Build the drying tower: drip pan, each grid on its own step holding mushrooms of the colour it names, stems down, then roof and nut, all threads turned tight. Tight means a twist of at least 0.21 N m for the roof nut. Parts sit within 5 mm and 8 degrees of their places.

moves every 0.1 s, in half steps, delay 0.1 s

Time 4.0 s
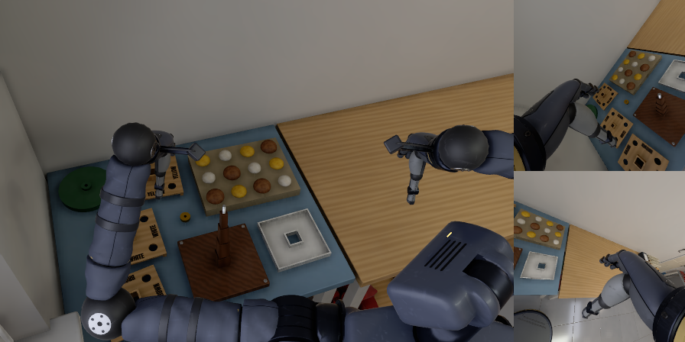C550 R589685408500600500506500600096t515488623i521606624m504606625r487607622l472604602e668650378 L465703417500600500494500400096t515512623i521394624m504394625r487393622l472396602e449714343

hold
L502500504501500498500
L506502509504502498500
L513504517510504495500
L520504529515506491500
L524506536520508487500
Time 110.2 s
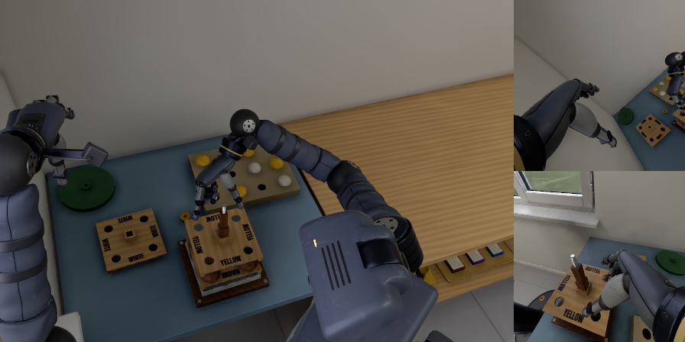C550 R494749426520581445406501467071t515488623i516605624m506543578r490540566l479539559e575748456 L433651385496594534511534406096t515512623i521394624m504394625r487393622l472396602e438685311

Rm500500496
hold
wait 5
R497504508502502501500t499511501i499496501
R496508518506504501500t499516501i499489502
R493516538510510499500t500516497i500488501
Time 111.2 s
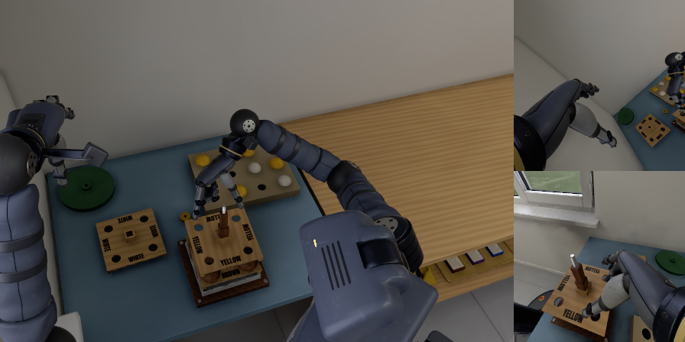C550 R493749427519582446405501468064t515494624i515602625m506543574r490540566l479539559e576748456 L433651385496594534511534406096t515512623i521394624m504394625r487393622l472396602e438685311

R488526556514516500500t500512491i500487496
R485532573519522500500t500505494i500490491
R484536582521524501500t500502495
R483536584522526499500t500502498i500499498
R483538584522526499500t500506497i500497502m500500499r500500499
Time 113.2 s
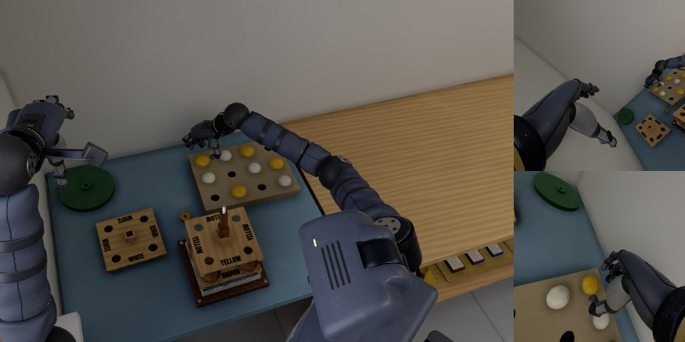C550 R477783502500600500410500543038t515511614i515583615m506544575r490540566l479540559e569744456 L433651385496594534511534406096t515512623i521394624m504394625r487393622l472396602e438685311

R500500500
R498500499
R498508499
R500518500500502500500
R500528500
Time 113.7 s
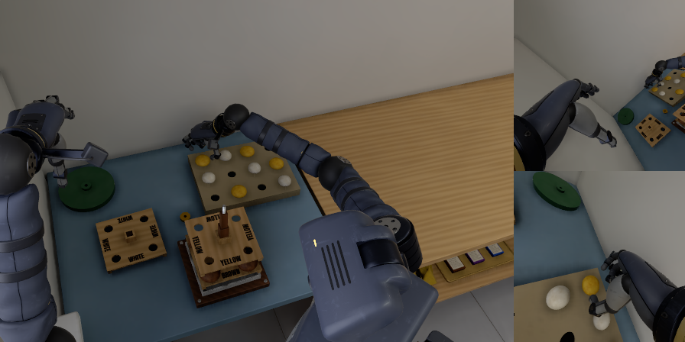C550 R477785502500600500410500543038t515511614i515583615m506544575r490540566l479540559e569745456 L433651385496594534511534406096t515512623i521394624m504394625r487393622l472396602e438685311

R500534500
R500532500
R501524498
R501514498
R501512498t500503496i500496494
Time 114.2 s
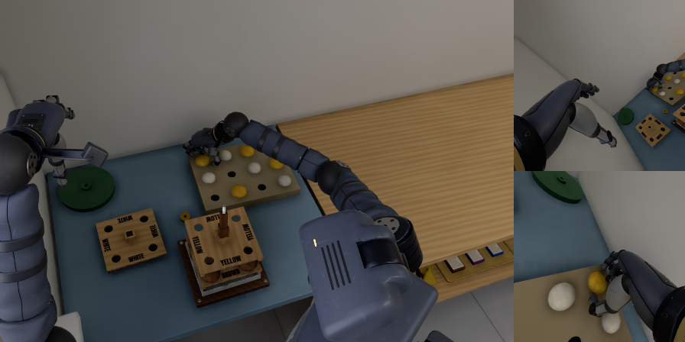C550 R477791502500600500410500544038t515511614i515583615m506544575r490540566l479540559e569748455 L433651385496594534511534406096t515512623i521394624m504394625r487393622l472396602e438685311

R500516500t502512493i502488493
R497518501i502489495
R497514501t502510497i502491498
Rt500500499i500498499m500500499
Rt500504498i500496498m500500498r500501499l500500499
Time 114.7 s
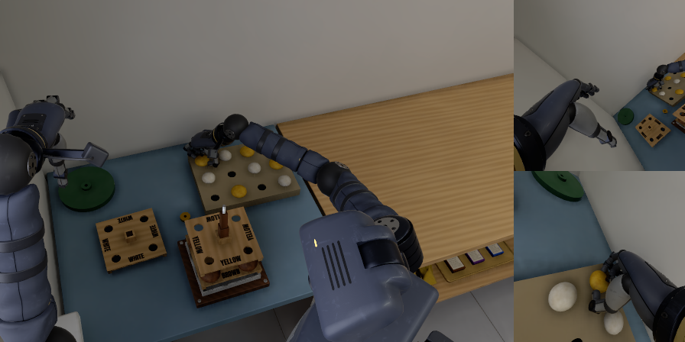C550 R477793503500600500410500544025t516519607i517573608m506544575r490540566l479540559e569748454 L433651385496594534511534406096t515512623i521394624m504394625r487393622l472396602e438685311

Rt500507498i501493497m500500497r500500497l500500497
Ri501492498m500500497
Rt501507499m500500497r500500497l501500497
R503504499t501507499m500500497r500500497
Rm500500497r500500497l501501498
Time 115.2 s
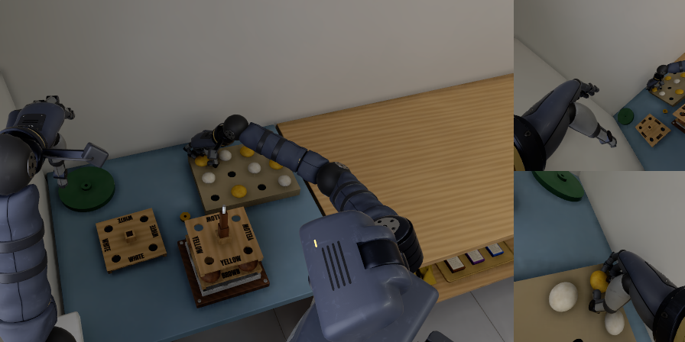C550 R477793502500600500410500544023t516520606i517572607m506544570r490540562l479540555e569748454 L433651385496594534511534406096t515512623i521394624m504394625r487393622l472396602e438685311

hold
Rm500500497r500501497l500500498
hold
R500498500m500500497r500501497l500500498
R500490500
R500474500i501492498m500501497r500501498l500501499
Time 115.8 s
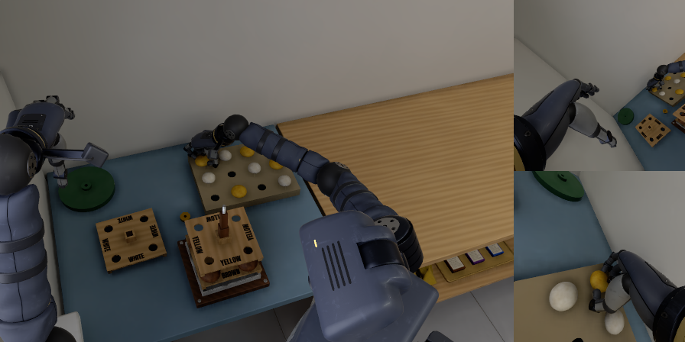C550 R477793502500600500410500544023t516520607i517572607m506544565r490541557l479540552e569748454 L433651385496594534511534406096t515512623i521394624m504394625r487393622l472396602e438685311

R501458498
R501448494500498500500
R501446487500494500500r499502499l500501499
R501450468500488500500
R504456448500482500500e522488509
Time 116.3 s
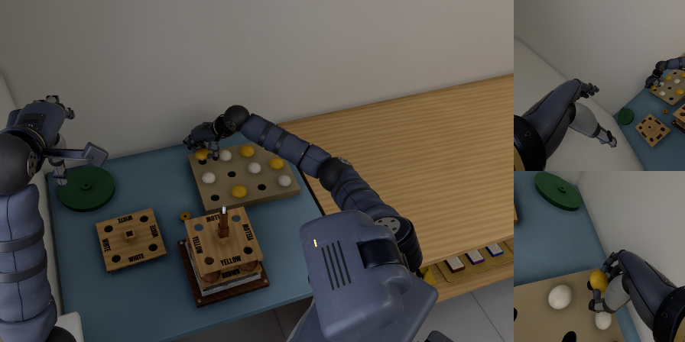C550 R477781500500600500409500541023t517520607i517572607m506545563r490543556l478542551e571745456 L433651385496594534511534406096t515512623i521394624m504394625r487393622l472396602e438685311

R503464427500474500500e528492508
R506468412500470500500
R506470403498466499500
R507470401498466499500
R505472402498466499500
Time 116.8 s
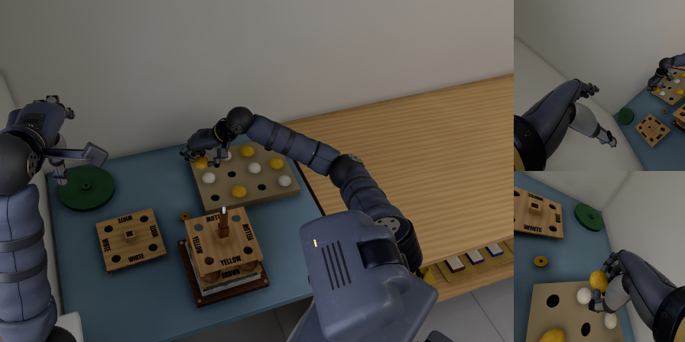C550 R478772478500600501401500515023t517520607i517572607m506545563r490543555l478542551e578744458 L433651385496594534511534406096t515512623i521394624m504394625r487393622l472396602e438685311

R505472402498466499500
R506470400498466499500
R506470400498464499500
R505470402497464501500
R504470403497466501500
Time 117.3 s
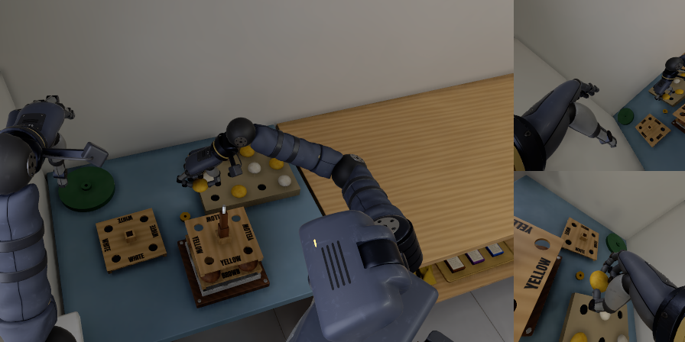C550 R480764451500600501402500483023t517520607i517572607m506545563r490543555l478542551e577744458 L433651385496594534511534406096t515512623i521394624m504394625r487393622l472396602e438685311

R504472403500466500500
R503476408500468500500
R504484425498474499500
R504494444498480499500
R501506468
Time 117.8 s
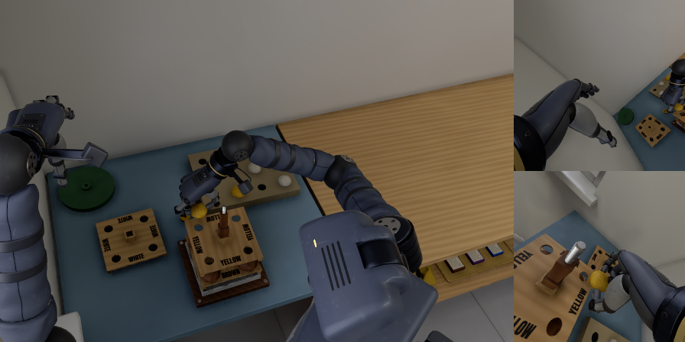C550 R481758427500600501410500456023t517520607i517572607m506545563r490543555l478542551e570744457 L433651385496594534511534406096t515512623i521394624m504394625r487393622l472396602e438685311

R501514487498496499500
R500514496
R501508498
R500504500
hold
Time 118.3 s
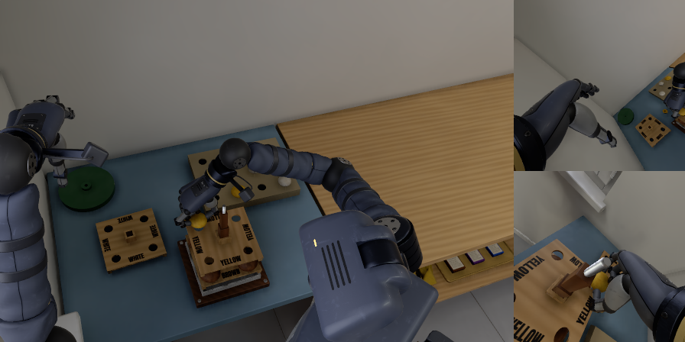C550 R481760424500600500412500453023t517520607i517572607m506545563r490543555l478542551e570746456 L433651385496594534511534406096t515512623i521394624m504394625r487393622l472396602e438685311

hold
hold
R501510498
R501520498
R501524498
R500522500501500503500
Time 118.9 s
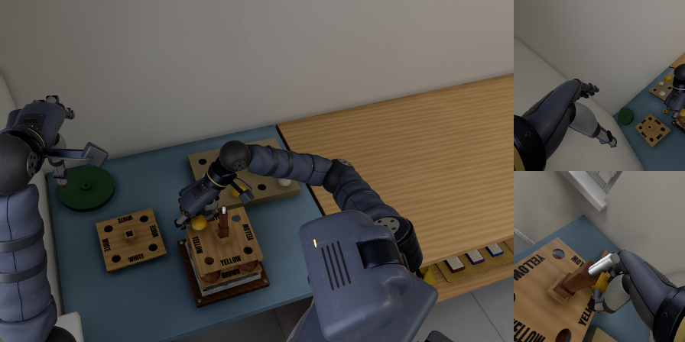C550 R481763424500600500412500453023t517520607i517572607m506545563r490543555l478542551e571747455 L433651385496594534511534406096t515512623i521394624m504394625r487393622l472396602e438685311

R500518500
R501512498
R499506497
hold
hold
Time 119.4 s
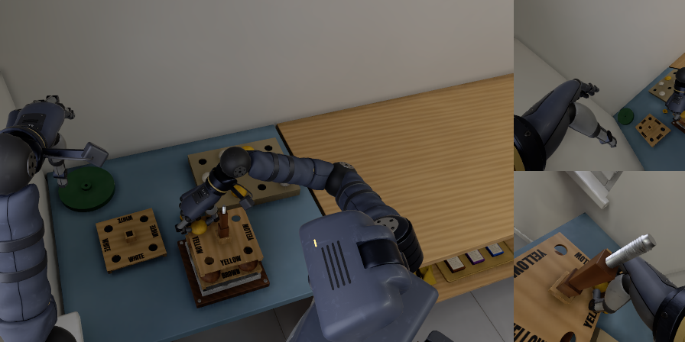C550 R481767424499600500412499453023t517520607i517572607m506545563r490543555l478542551e572749455 L433651385496594534511534406096t515512623i521394624m504394625r487393622l472396602e438685311

hold
R500496500t500503499i501496499
R500492500t499500500i500499500
R500488500t500498500i500501500
R500486500t499497500i500502500
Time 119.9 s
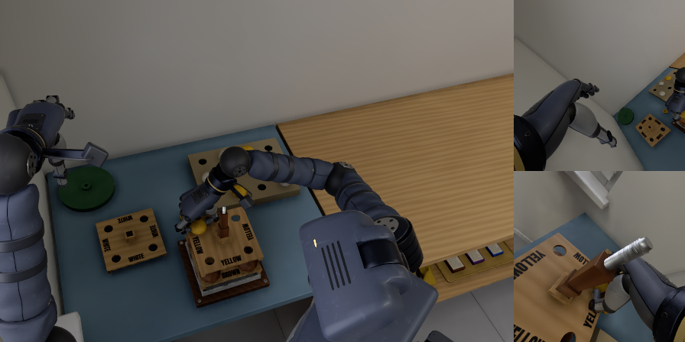C550 R481766424499600500412499453024t516520607i517573608m506545563r490543555l478542551e572748455 L433651385496594534511534406096t515512623i521394624m504394625r487393622l472396602e438685311

R501486498t498496500i499503499
R501482498t499493504i499508504m500499503r500499502l500499501
R500470500t500492507i499508507m500499507r501496503l501497503
R501460503t500495506i499506506m500498507r500499505l500499504
R506458509501502498500m500500506r500499504l500499503
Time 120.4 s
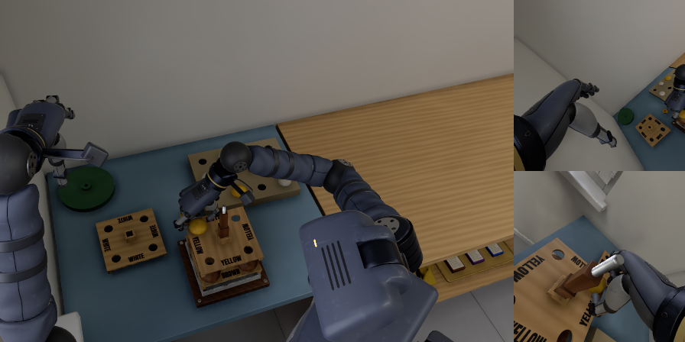C550 R481760424499600500412499453037t515511612i515582613m506544568r490540558l478540553e570745456 L433651385496594534511534406096t515512623i521394624m504394625r487393622l472396602e438685311

R513462517501504498500m500500505r500500506l501499505
R526480537500508500500
R537502554500514500500r500500504l501500504
R547518569500518500500
R553528578500518500500
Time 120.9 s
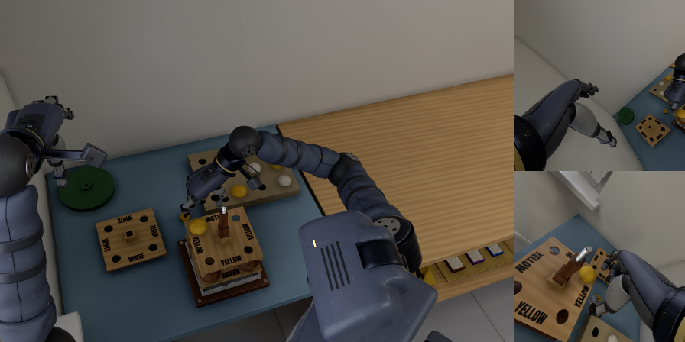C550 R488755433499600501408500460038t515510614i515583615m506543574r490540565l479539559e580742459 L433651385496594534511534406096t515512623i521394624m504394625r487393622l472396602e438685311

R554532580500518500500
R554534580500520500500
R555534579500520500500
R555532579500520500500e574476494
R554532580500520500500
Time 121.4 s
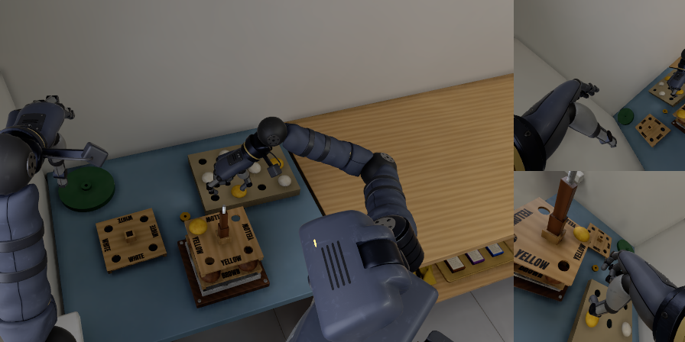C550 R503764455499600500402499478038t515510614i515583615m506543574r490540566l479539560e603739457 L433651385496594534511534406096t515512623i521394624m504394625r487393622l472396602e438685311

R554532580500520500500
R553532578500520500500
R554532580501520498500
R554532580501520498500
R554532580500520500500
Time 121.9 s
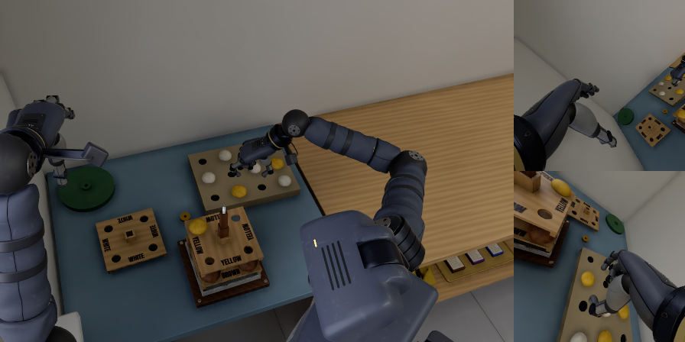C550 R518773477500600500400500497038t515510614i515583615m506543574r490540566l479539560e617733455 L433651385496594534511534406096t515512623i521394624m504394625r487393622l472396602e438685311

R555532579500518500500
R553532578501518498500
R547528572501518498500
R540524560500516500500
R530518542500512500500
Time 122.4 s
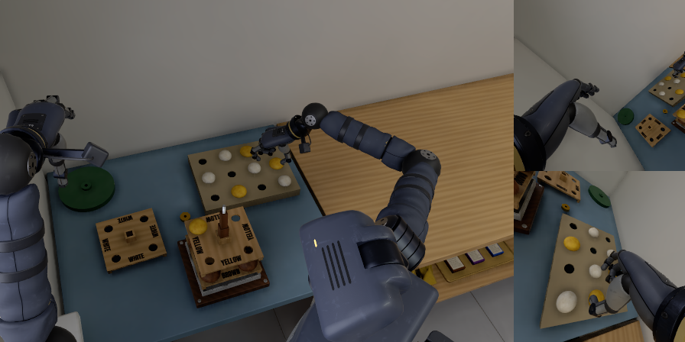C550 R532781498500600500401500514038t515510614i515583615m506543574r490540566l479539560e621731453 L433651385496594534511534406096t515512623i521394624m504394625r487393622l472396602e438685311

R517510525
R508504510503502499500
hold
R500500500
hold
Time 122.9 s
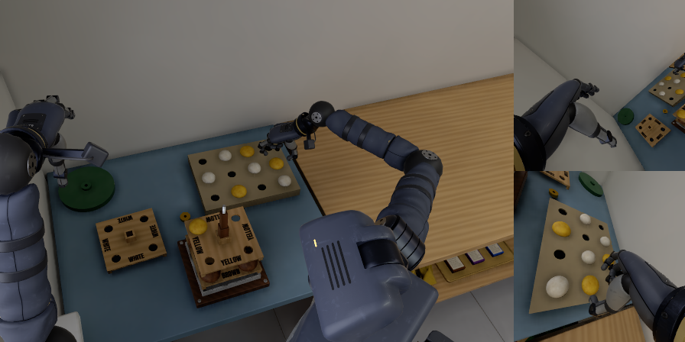C550 R535783503500600501402500518038t515510614i515583615m506543574r490540566l479539560e622731453 L433651385496594534511534406096t515512623i521394624m504394625r487393622l472396602e438685311

hold
R500508500
R500518500
R501528498
R500534500
